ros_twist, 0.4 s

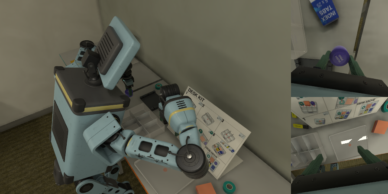R 326 -261 236, 0 -1 -100, 0 -100 1, 110. L 373 276 80, 0 0 -100, 14 99 0, 56. Base. Camera -100 -811 1012, 37 67 -65, 85 -53 -6

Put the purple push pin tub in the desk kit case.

right_twist: {linear: {x: 0.000, y: 0.000, z: 0.000}, angular: {x: 0.00, y: 0.00, z: 0.00}}
right_gripper: {position: 0.110}
left_twist: {linear: {x: -0.009, y: -0.115, z: 0.119}, angular: {x: -0.01, y: -0.01, z: -0.33}}
left_gripper: {position: 0.046}
cmd_vel: {linear: {x: 0.000, y: 0.000}, angular: {z: 0.000}}
